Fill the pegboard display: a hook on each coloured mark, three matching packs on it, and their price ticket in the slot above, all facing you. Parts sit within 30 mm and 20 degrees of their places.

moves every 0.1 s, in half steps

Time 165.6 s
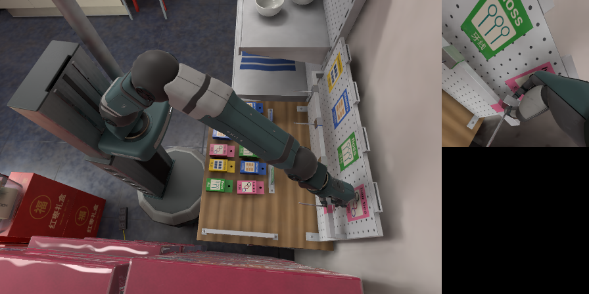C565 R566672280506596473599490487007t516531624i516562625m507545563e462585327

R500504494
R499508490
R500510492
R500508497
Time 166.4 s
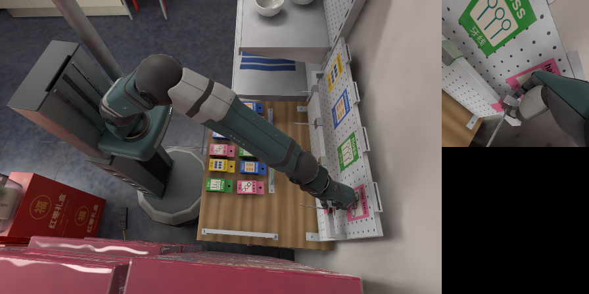C565 R567674278506596472599490487007t516531624i516562625m507545563e463587326

R506504500
R506508500499498499500
R506518500
R503524500497498500500
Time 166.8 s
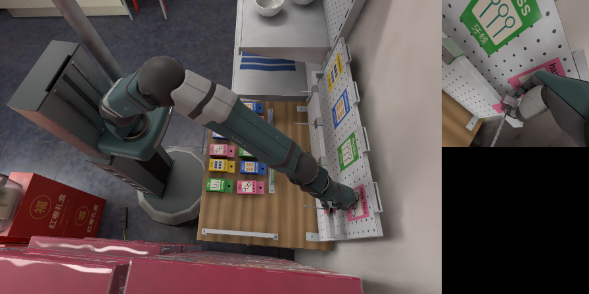C565 R568677278506596472599490488007t516531624i516562625m507545563e464588326

R503524500497498500500
R503524500496496498500
R501522501494496497500
R501520501494496497500
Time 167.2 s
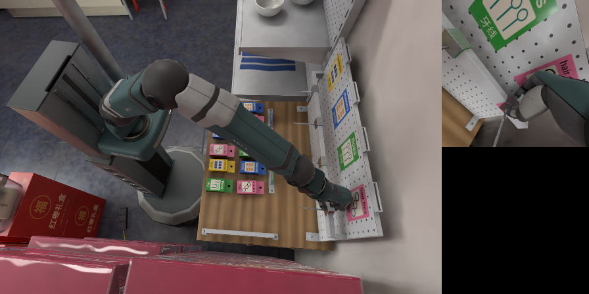C565 R568681278508595469599488491007t516531624i516562625m507545563e465589326

R501518501
R501516501497498500500
Rt499508497
R501512499
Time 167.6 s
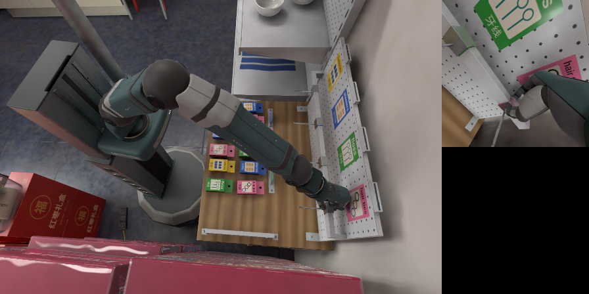C565 R568682279509594468599488492007t517532624i516562625m507545563e466590326

hold
R500510497
Rt499506499i501493498
R500508497t499502500i500498500
